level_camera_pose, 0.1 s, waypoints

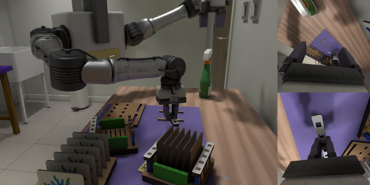R 104 329 716, 0 100 0, -99 0 -15, 18. L 312 34 989, 0 100 0, 39 0 -92, 94. Base. Camera 413, -1 32 95, 100 3 0
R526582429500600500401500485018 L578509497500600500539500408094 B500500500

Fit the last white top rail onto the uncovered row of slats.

R507578422501600500401501484000 L578509497500600500540500409094
